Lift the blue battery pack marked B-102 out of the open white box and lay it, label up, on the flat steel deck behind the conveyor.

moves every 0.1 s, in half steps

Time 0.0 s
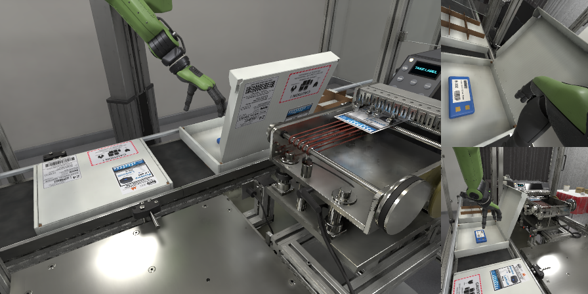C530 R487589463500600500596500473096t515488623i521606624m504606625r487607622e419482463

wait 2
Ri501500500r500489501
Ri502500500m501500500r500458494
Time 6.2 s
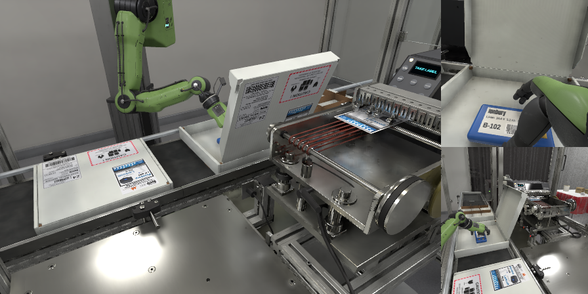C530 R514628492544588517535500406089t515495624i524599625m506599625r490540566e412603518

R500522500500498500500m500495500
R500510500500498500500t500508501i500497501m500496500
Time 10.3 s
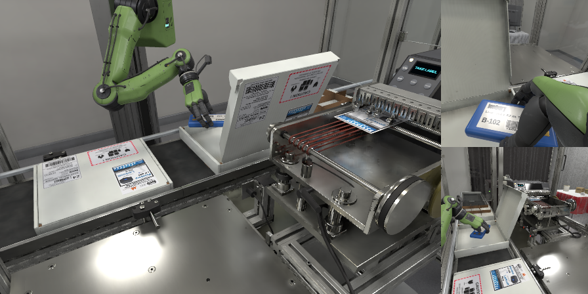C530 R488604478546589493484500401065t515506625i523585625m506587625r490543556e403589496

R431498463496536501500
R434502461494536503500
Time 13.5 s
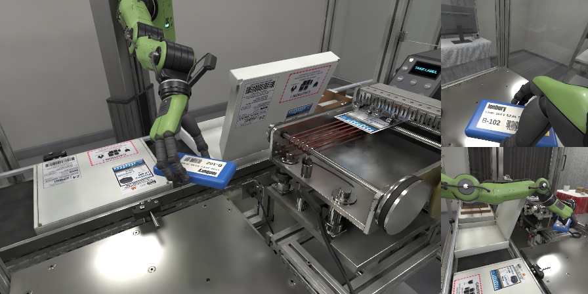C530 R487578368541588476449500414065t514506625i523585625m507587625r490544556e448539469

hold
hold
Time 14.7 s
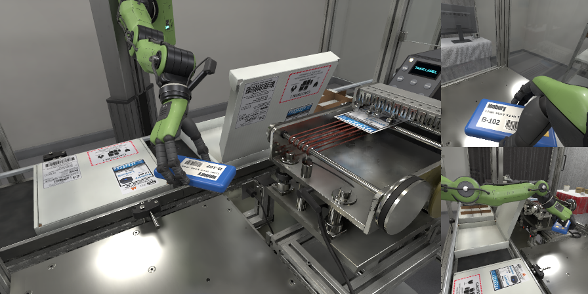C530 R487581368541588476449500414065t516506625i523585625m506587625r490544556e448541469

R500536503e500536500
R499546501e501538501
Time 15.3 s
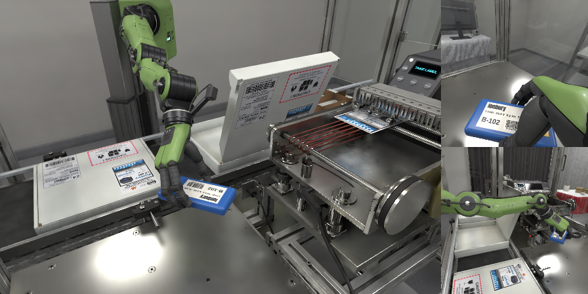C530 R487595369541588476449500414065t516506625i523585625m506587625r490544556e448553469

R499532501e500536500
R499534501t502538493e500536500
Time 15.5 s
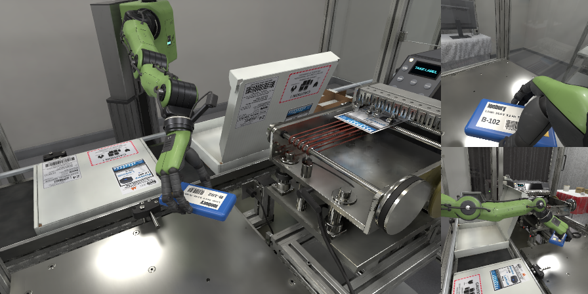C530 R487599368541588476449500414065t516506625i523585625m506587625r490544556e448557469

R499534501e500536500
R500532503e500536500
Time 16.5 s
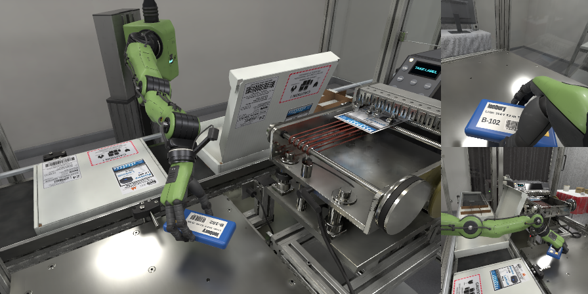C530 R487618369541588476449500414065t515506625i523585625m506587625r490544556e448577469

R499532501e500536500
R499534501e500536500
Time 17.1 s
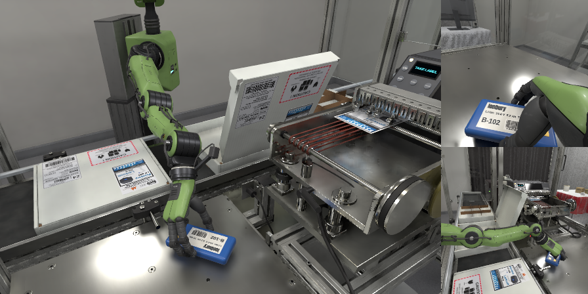C530 R487630369541588476449500414065t515506625i523585625m506587625r490544556e448588469

R499520501e499532499
R500510500e499522499
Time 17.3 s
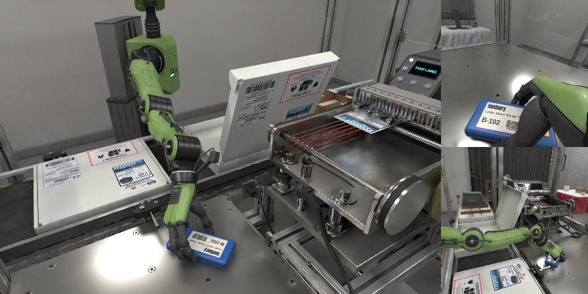C530 R487632368541588476449500414065t515506625i523585625m507587625r490544556e448592469

hold
R500498503
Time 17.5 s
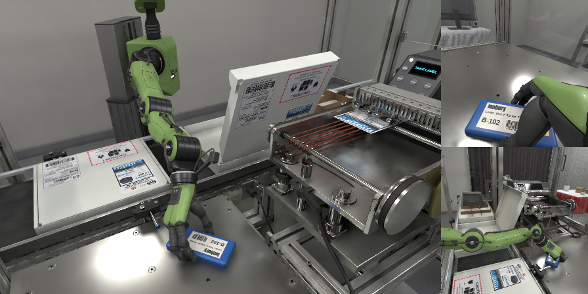C530 R487632368541588476449500414065t515506625i523585625m507587625r490544556e448593469

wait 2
Rt502531496i499484499m500485498
Rt500512500i500494500m500494500
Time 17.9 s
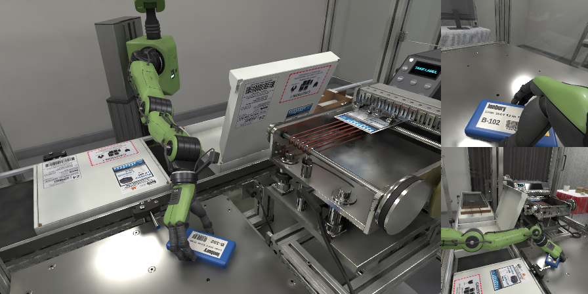C530 R487632368541588476449500414065t515506625i523585625m507587625r490544556e448593469

Rt500499500i500501500m500501500
Rt500498500i500502500m500502500
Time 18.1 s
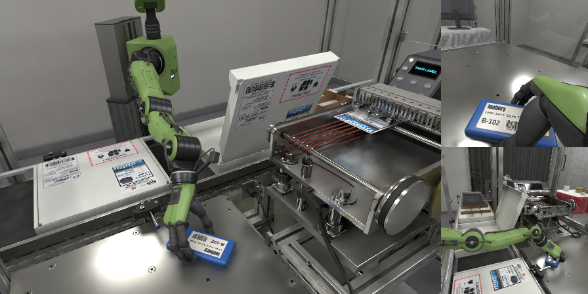C530 R487632369541588476449500414068t515504625i524586626m507588626r490544556e448593469

R500500500t500498500i500503500m500503500
Rt500497500i500504500m500504500
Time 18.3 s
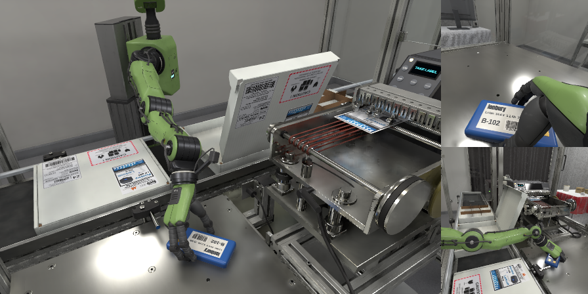C530 R487632368541588476449500414071t515503625i524588626m507590626r490544556e448593469

Rt501493500i500509500m500507500r500498504
Rt500495500r500499505
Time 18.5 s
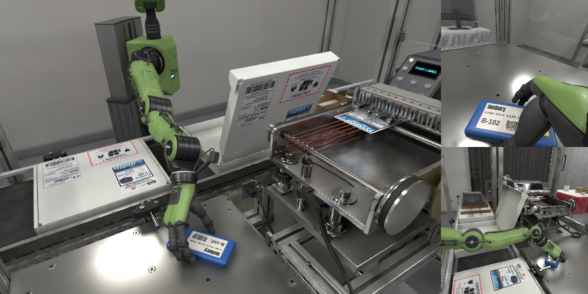C530 R487632368541588476449500414081t515498625i524593626m507594626r490542558e448593469

Rr500499505
Rr500499505
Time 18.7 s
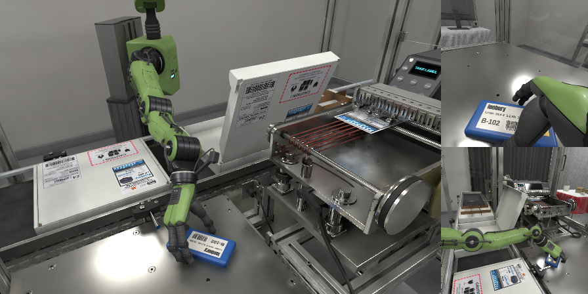C530 R487632368541588476449500414084t515497625i524596626m507596626r490542561e448593469

R501498501t500496500i500505500m500505500r500499504
R500486500t500491498i500509499m500510500r500499504
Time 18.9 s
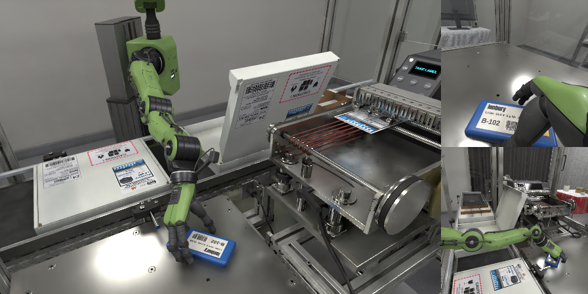C530 R487631369541588476449500414090t515495625i524600626m507599626r490541564e448593469

R499470499500498500500i500508499
R499444501
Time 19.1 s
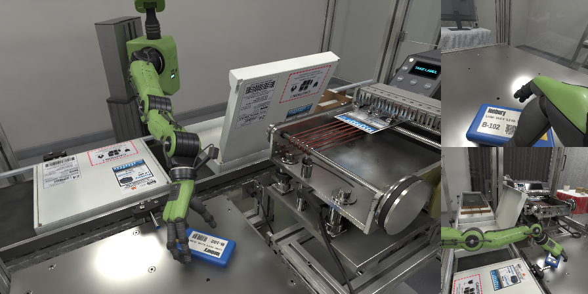C530 R487627368541588476450500413096t515489623i524605625m507605626r490541566e448592469

R497420508500500500500
R494408520500506500500
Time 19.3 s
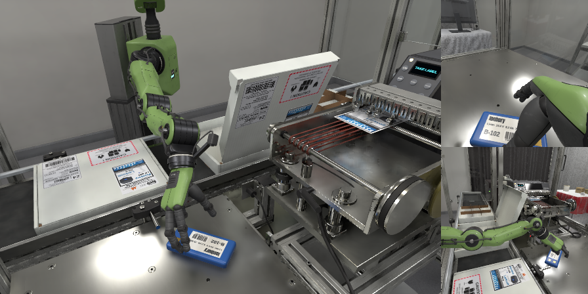C530 R487618369541588476449500414096t515488623i524604625m507606626r490541566e447590469

R488408531500512500500
R487428536500514500500
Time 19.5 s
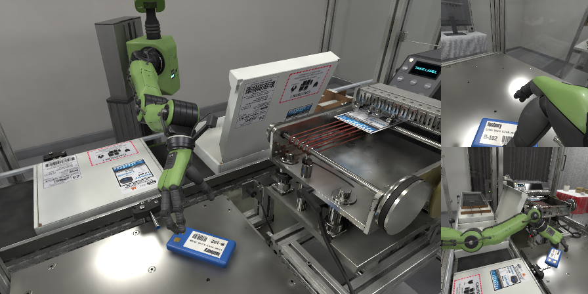C530 R485609373540588473445500417096t515488623i524604625m507606626r490541566e446591468

R487452536500514500500
R492476524
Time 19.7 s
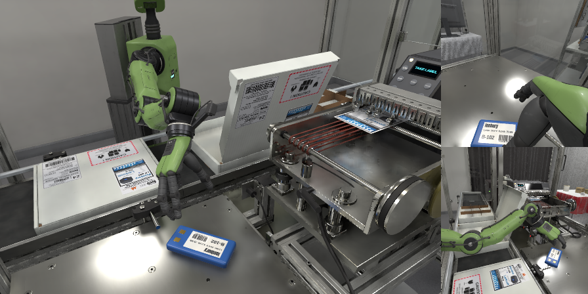C530 R484604376538588471441499419096t515488623i524604625m507606626r490541566e444593468

R497492508503504500500
hold
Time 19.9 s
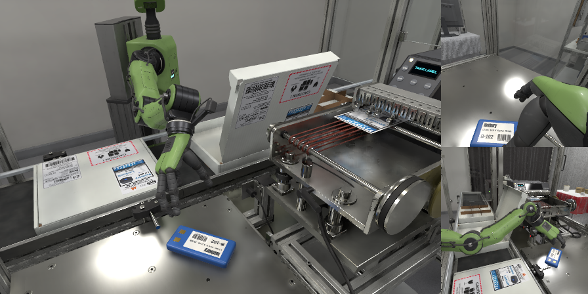C530 R484604377538588472440500420096t515488623i524604625m507606626r490541566e443593468

R501502501500500500500
hold
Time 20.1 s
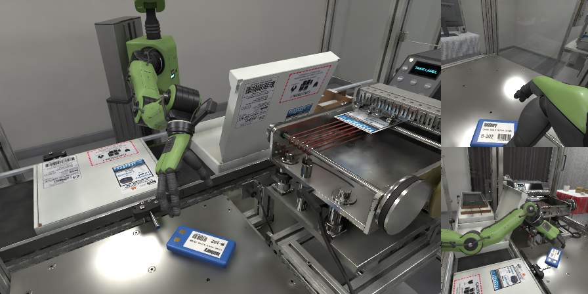C530 R484604377538588472440500420096t515488623i524604625m507606626r490541566e444593468

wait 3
R500500500
R499500499
hold
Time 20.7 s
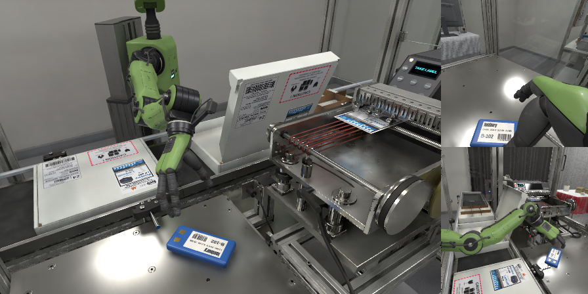C530 R484604377538588472440500420096t515488623i524604625m507606626r490541566e444593468

R500500500
hold
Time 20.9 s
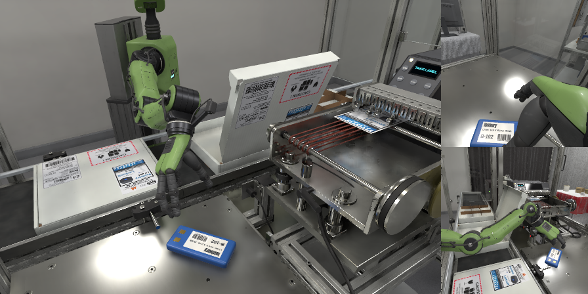C530 R484604377538588472440500420096t515488623i524604625m507606626r490541566e444593468

hold
hold
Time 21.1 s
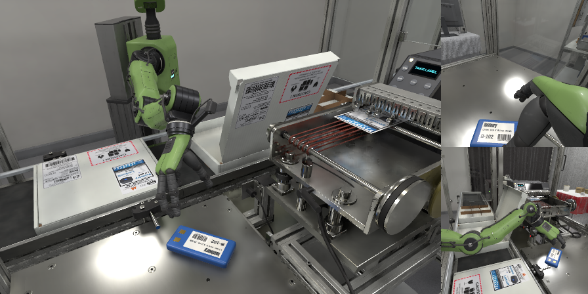C530 R484604377538588472440500420096t515488623i524604625m507606626r490541566e444593468

hold
hold
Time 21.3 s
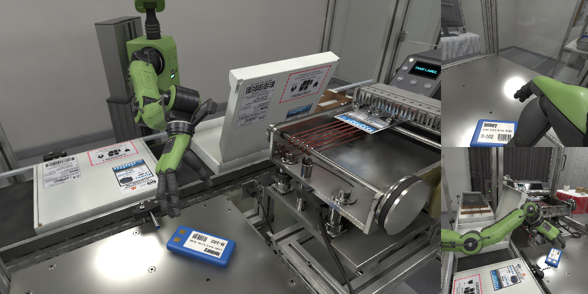C530 R484604377538588472440500420096t515488623i524604625m507606626r490541566e444593468

hold
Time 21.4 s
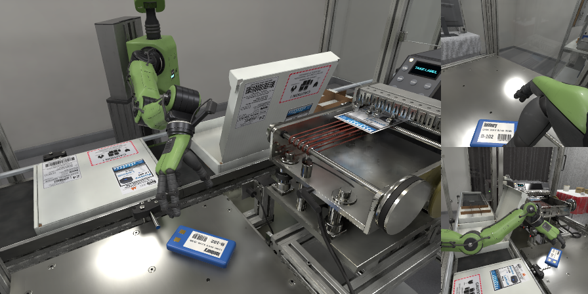C530 R484604377538588472440500420096t515488623i524604625m507606626r490541566e444593468

hold
hold
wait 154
done
